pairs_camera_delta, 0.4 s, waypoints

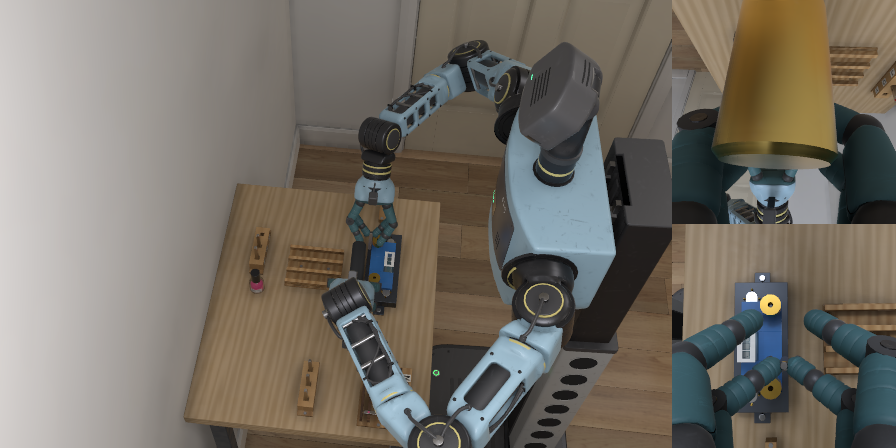R 74 24 1762, -7 92 38, -99 -10 6, 27, tips 19 -22 131, 19 21 131, -19 9 128, -19 -9 128. L 36 136 1610, 8 2 100, -99 -9 8, 0, tips 19 3 128, 19 -6 128, -19 -17 131, -19 17 131. Base. Camera 1606, 0 -57 -82

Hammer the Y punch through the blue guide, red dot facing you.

R: position x=+24 y=+7 z=-1 rotation rx=-0.3 ry=+0.2 rz=-0.5 thumb thumb_x=+0 thumb_y=+0 thumb_z=+0 index index_x=+0 index_y=+0 index_z=+0 middle middle_x=+0 middle_y=-14 middle_z=-7 ring ring_x=+0 ring_y=+14 ring_z=-7 | L: position x=+0 y=+0 z=-1 rotation rx=-0.4 ry=-0.1 rz=+0.0 thumb thumb_x=+0 thumb_y=-20 thumb_z=-13 index index_x=+0 index_y=+30 index_z=-23 middle middle_x=+0 middle_y=+40 middle_z=-26 ring ring_x=+0 ring_y=-39 ring_z=-25 | base forward=+0 left=+0 turn_left=+0.0
